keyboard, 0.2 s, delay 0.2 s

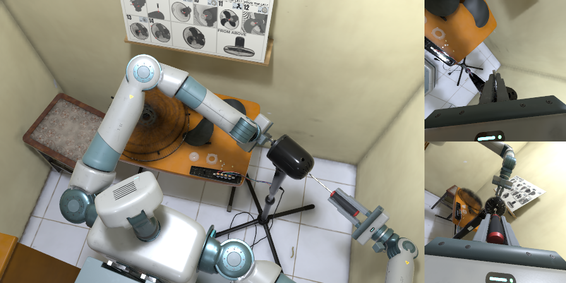R 379 1264 404, -69 3 72, 53 -65 54, 30. L 163 1278 635, 39 86 32, 62 -50 61, 7. Base. Camera 2259, -3 90 44, 100 3 0

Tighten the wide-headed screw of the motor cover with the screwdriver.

R> a2 f1 w3 k8 j8 x30 L> x7
